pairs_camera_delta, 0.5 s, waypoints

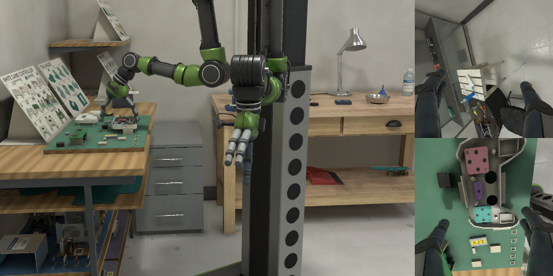R -360 -82 1858, 1 97 26, 100 -3 6, 126, tips 0 -72 146, 12 73 147, -12 72 147. L 76 75 1051, -17 93 -34, 26 37 89, 126, tips 0 75 145, 12 -74 147, -12 -74 147. Base. Camera 474, -1 -97 -26

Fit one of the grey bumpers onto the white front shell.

R: position x=-1 y=-7 z=-1 grip=-22 thumb thumb_x=+0 thumb_y=+11 thumb_z=+0 index index_x=+0 index_y=-13 index_z=-1 middle middle_x=+0 middle_y=-15 middle_z=+0 | L: position x=+0 y=+0 z=+0 rotation rx=-0.1 ry=+0.0 rz=+0.0 | base forward=+0 left=+0 turn_left=+0.0
